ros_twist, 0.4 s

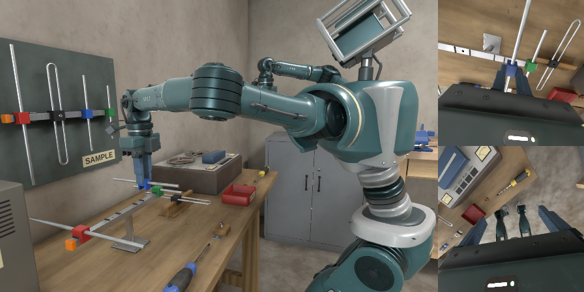R 457 -84 305, 0 0 -100, 0 -100 0, 110. L 387 538 160, 0 -1 -100, 44 -90 1, 21. Base. Camera -249 823 366, 74 -65 -18, -67 -75 -2

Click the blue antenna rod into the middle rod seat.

right_twist: {linear: {x: 0.000, y: 0.000, z: 0.000}, angular: {x: 0.00, y: 0.00, z: 0.00}}
right_gripper: {position: 0.110}
left_twist: {linear: {x: -0.025, y: 0.052, z: -0.039}, angular: {x: 0.00, y: 0.02, z: 0.00}}
left_gripper: {position: 0.000}
cmd_vel: {linear: {x: 0.000, y: 0.000}, angular: {z: 0.000}}
